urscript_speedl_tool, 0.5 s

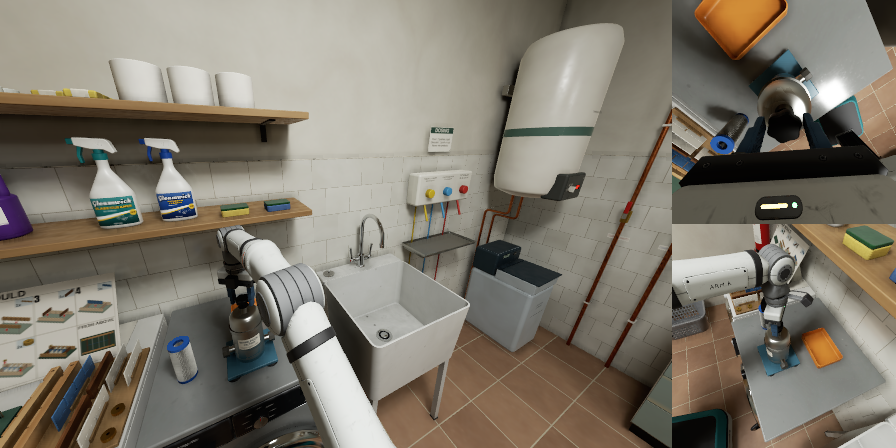R -308 485 611, 0 100 0, 99 0 -14, 53. Camera 721, 0 33 94, 100 0 0

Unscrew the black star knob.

speedl(in_tool([0.001, -0.001, 0.000, 0.00, 0.00, 2.05]), a=5)
rq_move(131)
